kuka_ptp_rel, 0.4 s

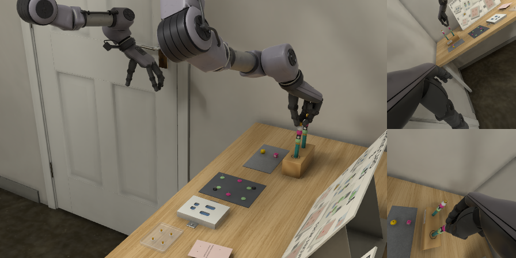R joints -37 35 111 7 -39 38, 297 -434 164, -1 1 -100, 98 -21 -1, 1, tips 15 39 124, 21 54 125, 5 58 125, -12 42 58, -28 39 52. L joints -43 -6 126 31 -68 -73, 160 155 136, 0 0 -100, -51 86 0, 96, tips 15 12 123, 26 -105 124, 5 -106 125, -16 -106 122, -40 -102 103. Torso joints 687. Base. Camera -699 -1166 699, 58 70 -42, 77 -64 1

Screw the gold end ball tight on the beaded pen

R: PTP_REL {A1 11.75, A2 -16.61, A3 -3.62, A4 -23.04, A5 -29.99, A6 34.72}
R: GRIP(0.0)
L: PTP_REL {A1 0.01, A2 -0.20, A3 -0.05, A4 -0.08, A5 -0.04, A6 -0.12}
